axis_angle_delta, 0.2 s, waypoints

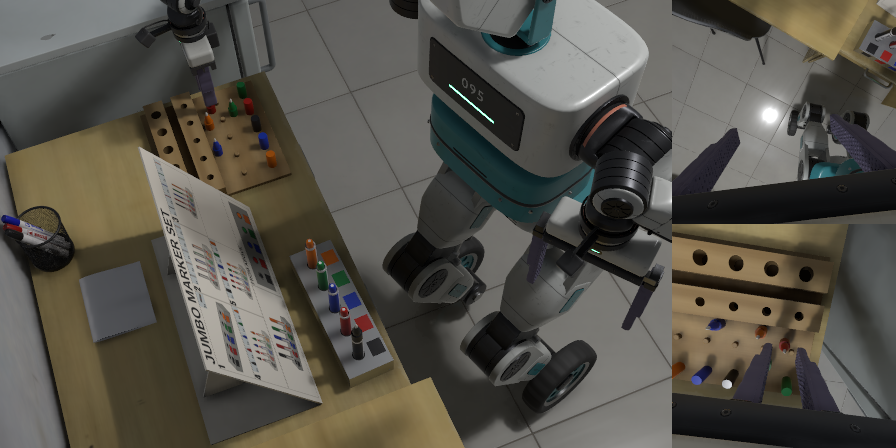R 352 -520 67, 0 1 -100, -30 -95 -1, 34. L 249 330 306, 0 0 -100, 33 -94 0, 128. Base. Camera 820 625 1398, -30 -46 -84, -79 61 -6

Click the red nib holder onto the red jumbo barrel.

right position: 0.0 0.0 -2.0; rotation: -0.93 -0.38 0.00 0.5
base: 0.0 0.0 0.0
